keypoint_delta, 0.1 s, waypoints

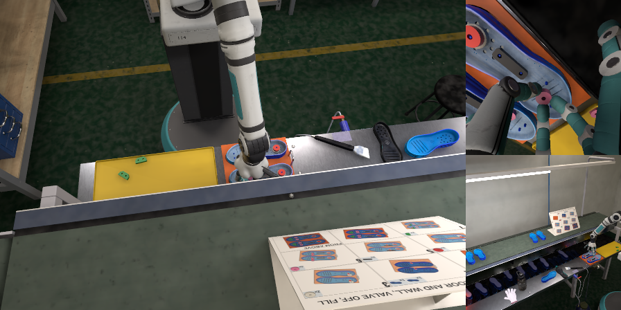R 53 976 390, 0 100 0, -100 0 2, 19, tips 0 -17 146, 98 -32 140, 10 14 146, -10 14 146, -98 -32 140. Base. Camera 1035, 0 90 43, 100 0 0

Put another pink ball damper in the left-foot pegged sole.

R501502498485501500514501500t500503499i501500500m498498499r501498499l500500500 B500500500
